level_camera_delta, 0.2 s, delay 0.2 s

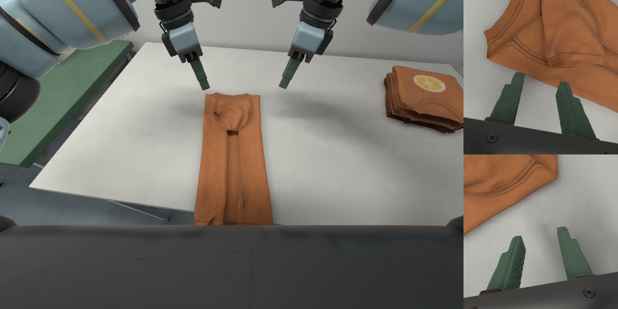R 141 252 374, -15 99 1, 34 4 94, 37. L -74 255 369, 24 97 -7, 24 -13 -96, 37. Base. Head 0 60. Camera 1167, 0 87 50, 100 0 0

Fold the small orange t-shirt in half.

R456531537490477509502 L502530539495518497502 B500500500
